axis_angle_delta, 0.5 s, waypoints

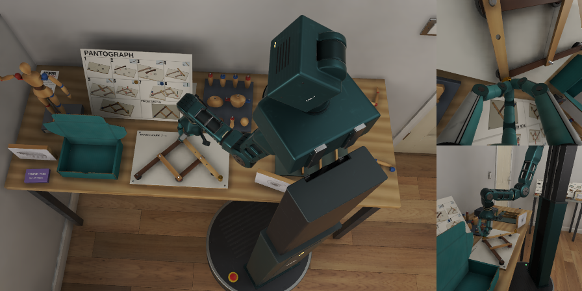R 433 153 862, 20 40 -90, 39 81 44, 0, tips 0 -3 149, 9 5 152, -9 5 152. Base. Camera -245 355 2328, 36 -19 -92, -48 -88 0

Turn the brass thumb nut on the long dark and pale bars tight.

position: -0.1 0.3 -0.5; rotation: 0.01 0.01 -1.00 64.6; thumb: 0.0 -0.1 0.0; index: -0.8 -0.5 -0.5; middle: 0.7 -0.4 -0.4
base: 0.0 0.0 0.0
